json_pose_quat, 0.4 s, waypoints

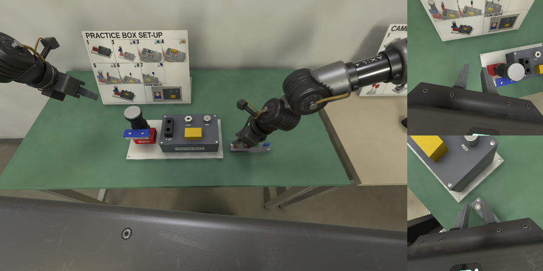R 445 -90 84, 17 38 -91, 91 -41 0, 27. L 482 401 229, 43 -13 -89, -30 -95 0, 27. Head 5 58. Camera 119 6 619, 52 4 -85, 8 -100 0
{"right": {"position": [0.445, -0.090, 0.084], "rotation": [0.116, -0.821, -0.530, -0.178], "gripper": 0.027}, "left": {"position": [0.482, 0.401, 0.229], "rotation": [0.034, 0.961, -0.149, 0.230], "gripper": 0.027}, "head": [0.080, 1.018]}

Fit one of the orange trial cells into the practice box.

{"right": {"position": [0.447, -0.096, 0.045]}, "left": {"rotation": [0.035, 0.961, -0.150, 0.230]}}
